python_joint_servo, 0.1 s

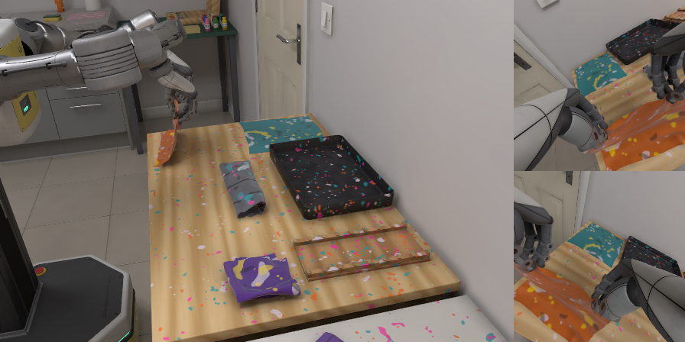R joints 91 55 -78 112 -101 71 -97, 529 -59 940, -25 16 -96, 97 1 -25, 0, tips 18 46 133, 24 61 135, 6 62 135, -11 57 131. L joints 60 48 -49 134 63 -100 91, 533 91 940, -24 -16 -96, -97 -1 25, 0, tips 18 -44 133, 25 -58 135, 7 -58 135, -11 -53 132. Torso joints 631. Base. Camera 528 -1284 1427, 16 86 -49, 98 -20 -4
right.servo_j([1.581, 0.965, -1.364, 1.956, -1.771, 1.247, -1.699])
right.gripper.move(0.000)
right.move_thumb(0.018, 0.046, 0.133)
right.move_index(0.024, 0.061, 0.135)
right.move_middle(0.006, 0.062, 0.135)
right.move_ring(-0.011, 0.057, 0.131)
left.servo_j([1.055, 0.840, -0.847, 2.341, 1.096, -1.751, 1.594])
left.gripper.move(0.000)
left.move_thumb(0.018, -0.044, 0.133)
left.move_index(0.025, -0.058, 0.135)
left.move_middle(0.007, -0.058, 0.135)
left.move_ring(-0.011, -0.053, 0.132)
torso.move(0.631)
base.move(0.000, 0.000, 0.000)

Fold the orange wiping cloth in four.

right.servo_j([1.607, 0.974, -1.342, 1.929, -1.670, 1.280, -1.754])
right.move_thumb(0.018, 0.052, 0.131)
right.move_index(0.023, 0.056, 0.133)
right.move_middle(0.006, 0.060, 0.134)
right.move_ring(-0.012, 0.058, 0.131)
left.servo_j([1.141, 0.887, -0.848, 2.339, 1.244, -1.732, 1.636])
left.move_thumb(0.019, -0.053, 0.130)
left.move_index(0.024, -0.052, 0.133)
left.move_middle(0.006, -0.056, 0.134)
